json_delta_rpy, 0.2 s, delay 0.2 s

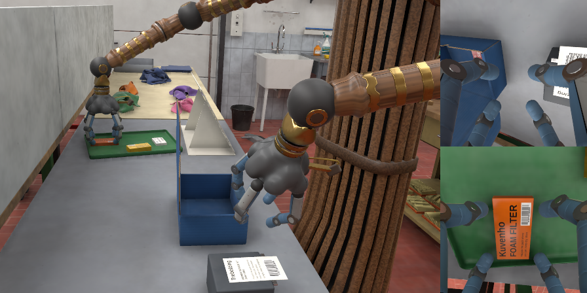R 704 -586 33, 0 1 -100, 79 61 0, 102, tips 0 -61 179, 61 0 179, 0 61 179, -61 0 179. L 545 377 167, 3 -45 -89, -43 80 -42, 64, tips 0 42 179, 42 0 179, 0 -42 178, -42 0 179. Base. Camera 951 1028 558, -41 -85 -33, -91 42 6

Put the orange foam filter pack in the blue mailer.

{"right": {"position": {"x": 0.0, "y": 0.4, "z": 0.4}, "grip": 0.50, "thumb": {"thumb_x": 0.0, "thumb_y": 2.4, "thumb_z": 0.0}, "index": {"index_x": -2.6, "index_y": -0.1, "index_z": -0.2}, "middle": {"middle_x": 0.0, "middle_y": -2.7, "middle_z": -0.1}, "ring": {"ring_x": 3.4, "ring_y": 0.0, "ring_z": -0.2}}, "left": {"position": {"x": -0.1, "y": 0.3, "z": -0.1}}}
